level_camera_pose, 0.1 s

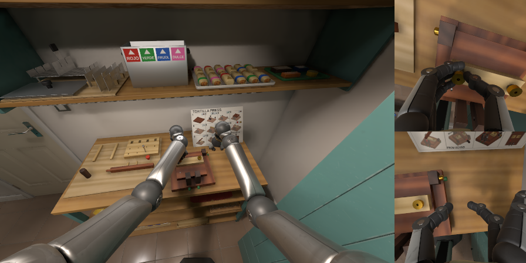R 132 637 559, 4 95 30, 99 -8 14, 27, tips 0 -23 145, 23 101 130, 0 22 147, -23 101 131. L -115 701 528, -1 100 0, 93 1 36, 16, tips 0 14 143, 23 -1 140, 0 -20 147, -23 -15 146. Base. Head 0 41. Camera 810, 0 66 75, 100 0 0
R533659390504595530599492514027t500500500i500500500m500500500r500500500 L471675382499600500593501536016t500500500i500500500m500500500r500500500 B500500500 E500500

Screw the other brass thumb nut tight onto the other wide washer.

Ri500502498r500502498 L472675381499600501599501488001t500474485i500501500m500523491r500517493
